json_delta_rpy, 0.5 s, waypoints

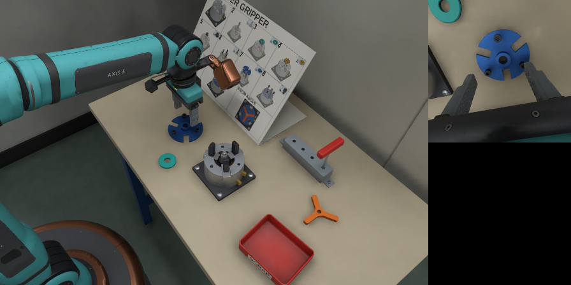R 562 158 77, 0 0 -100, -17 99 0, 72. Camera 324 -507 840, 27 55 -79, 90 -44 0

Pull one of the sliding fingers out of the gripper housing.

{"arm": {"position": {"x": 32.2, "y": -93.6, "z": 80.0}, "rotation": {"roll": -0.1, "pitch": -0.5, "yaw": -0.4}, "grip": 0.27}}
